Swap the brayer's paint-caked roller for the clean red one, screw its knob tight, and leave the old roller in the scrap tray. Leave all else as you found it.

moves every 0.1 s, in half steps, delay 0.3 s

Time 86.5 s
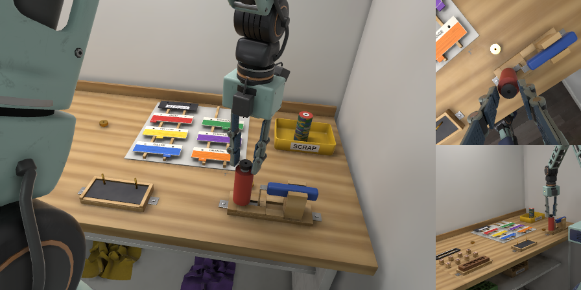C536 R519600376500600500595500468037e485470321

R500500500500392500500
R500500500500392500500
R500500500500392500500
R500500498500392500500
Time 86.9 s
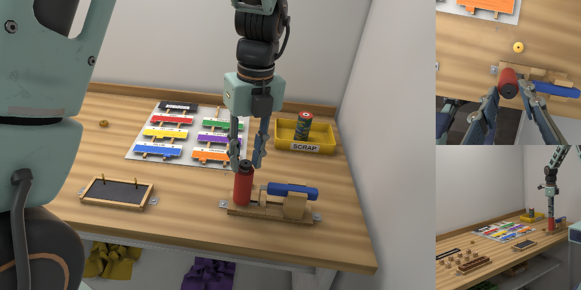C536 R519600376500600500588500548037e490471319

R500500500500394500500
R500500500500392500500
R500500500500392500500
R500500500500392500500
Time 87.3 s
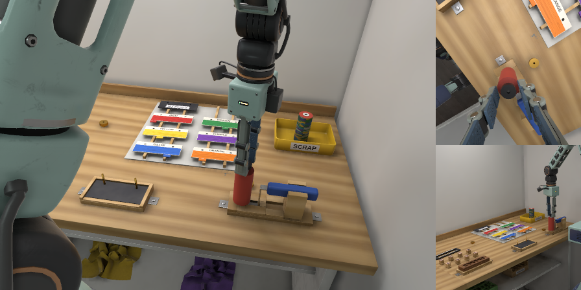C536 R519600376501600500534500594037e494471316

R500500500500396500500
R500500500500402500500
R500500500500420500500
R500500500500452500500
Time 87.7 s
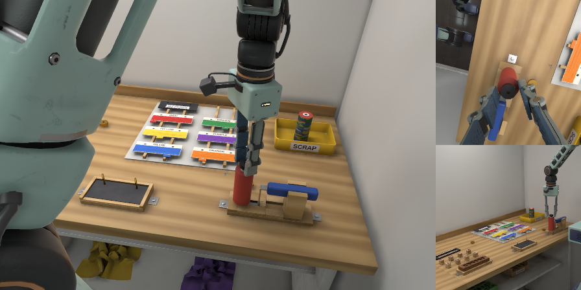C536 R519600376501600500445500584037e502473312

hold
hold
R500500500500500500477
hold
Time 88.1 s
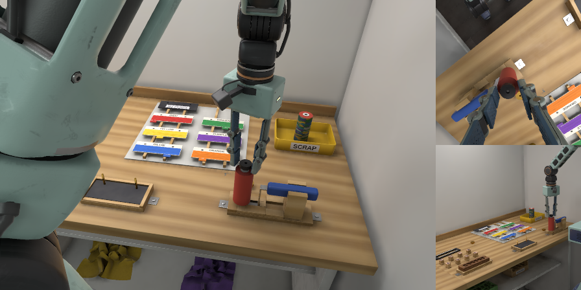C536 R519600376501600500412500548037e505474310

hold
hold
hold
hold
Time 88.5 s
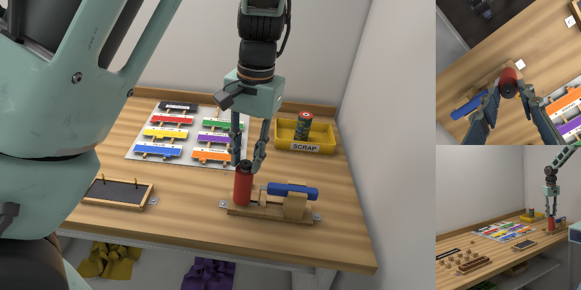C536 R519600376501600500412500548026e505474310

R498500500500506500500
R498500500500534500500
R498500500500568500500
R500500500500590502500
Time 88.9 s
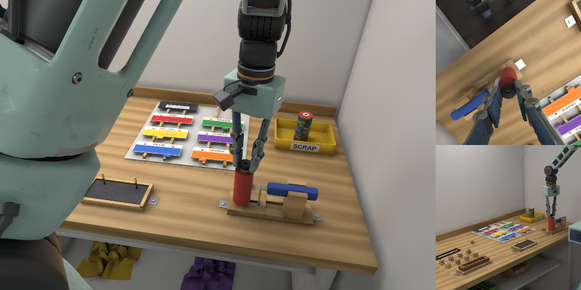C536 R519600376500600500412500548025e505474310

R500500500500602502500
R498500500500608500500
R498500500500606500500
R500500500500606502500
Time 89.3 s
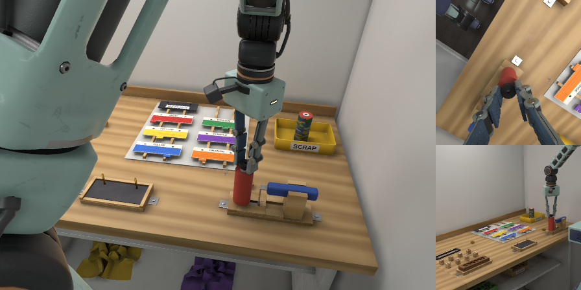C536 R519600376500600500451500587025e500472313

R500500500500608502500
R500500500500608500500
R498500500500608500500
R500500500500606500500
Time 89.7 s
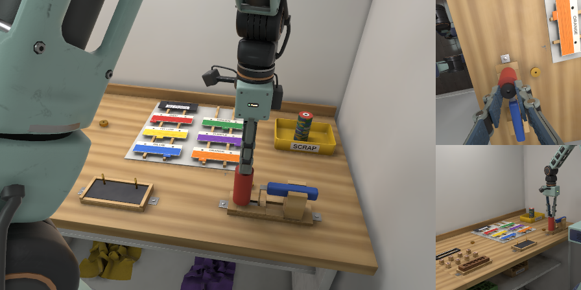C536 R519600376500600500530500595025e494471316

R500502500500606500500
R500502500500608500500
R500502500500610500500
R500502500500608500500
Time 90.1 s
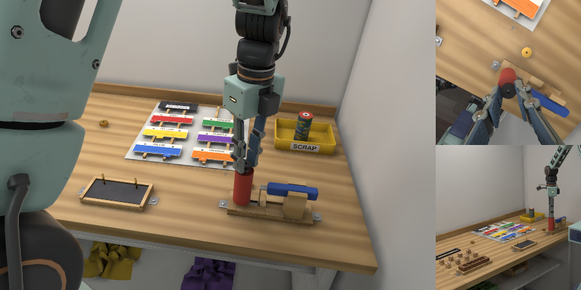C536 R519600376500600500590500543025e488470319

R498502500500606500500
R498502500500608500500
R500502500500608502500
R500502500500608502500
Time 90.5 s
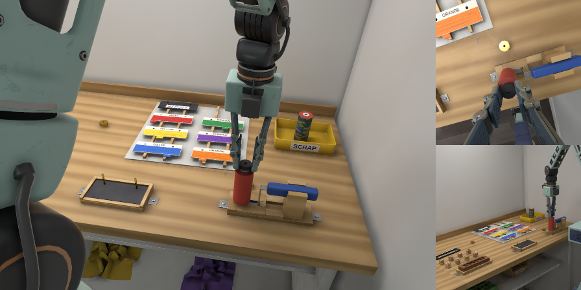C536 R519600376500600500593500462025e483470322

R498502500500608500500
R498502500500606500500
R500502500500610500500
R500502500500606500500
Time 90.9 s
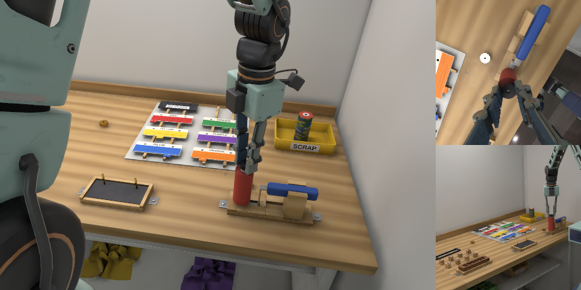C536 R519600376500600500535500406025e478471326

R500502500500608500500
R500502500500608500500
R500502500500606500500
R500502500500608500500
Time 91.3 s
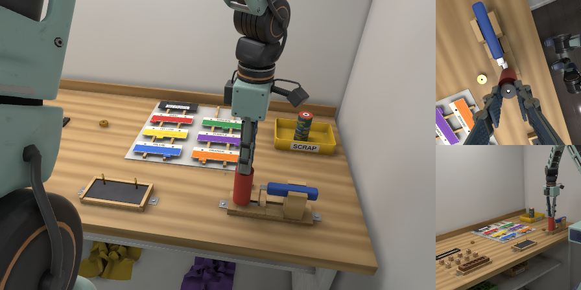C536 R519600376500600500455500411025e472472330

R498502500500606500500
R500502500500610500500
R500502500500608500500
R500502500500596500500
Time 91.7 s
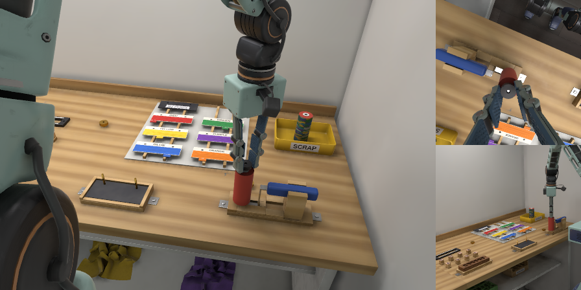C536 R519600376500600500404500472025e466475334

R500502500500580500500
R500502500500548500500
hold
R500502500500502500500
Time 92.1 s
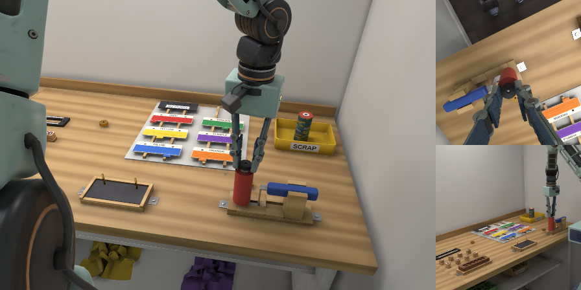C536 R519600376500600500411500546025e460478338

hold
hold
R500502500500498500512
hold
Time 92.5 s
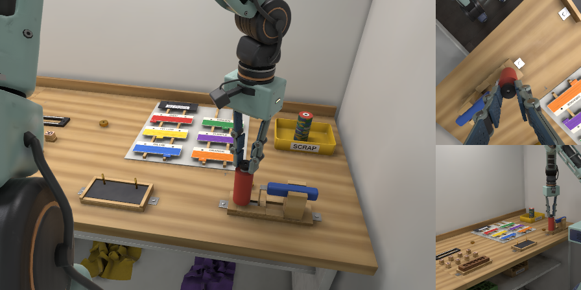C536 R519600376500600500419500559025e459478338

hold
R500500500500500500500
R500500500500494500500
R500500500500466500500
R500500500500434500500
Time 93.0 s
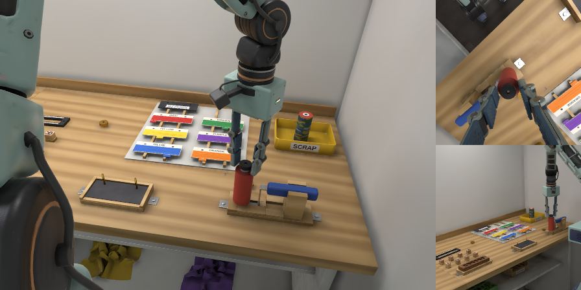C536 R519600376500600500419500558037e459478338

R502500500500410500500
R500498500500396500500
R500498500500392500500
R500500500500390500500
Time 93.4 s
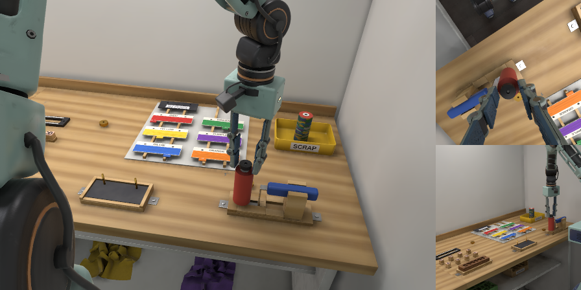C536 R519600376500600500404500527037e463476336

R500500500500394500500
R500500500500392500500
R500500498500392500500
R500500500500390500500
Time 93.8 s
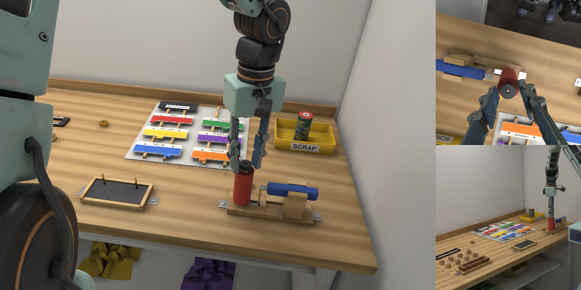C536 R519600376500600500415500448037e469473331

R500500500500394500500
R500500500500392500500
R500500500500392500500
R500498500500392500500
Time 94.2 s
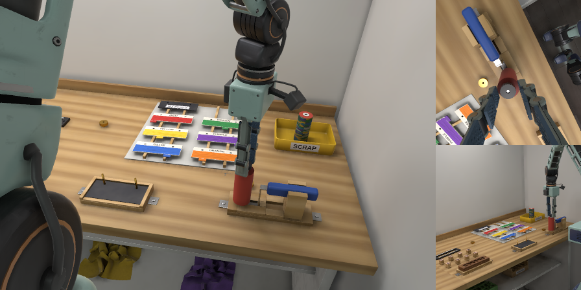C536 R519600376501600500481500402037e475472327

R500500500500394500500
R500500500498392500500
R500500500498394500500
R500500500500394502500
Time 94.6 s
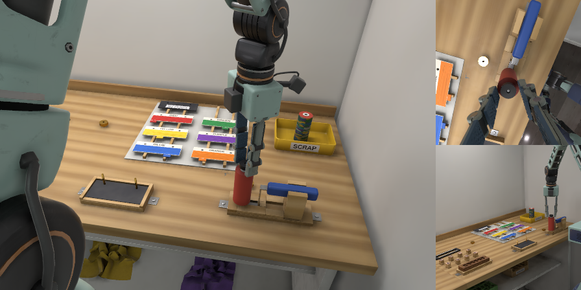C536 R519600376501600500559500419037e481471324

R500500500500390502500
R500500500500392500500
R500500500500392500500
R500500500500394500500
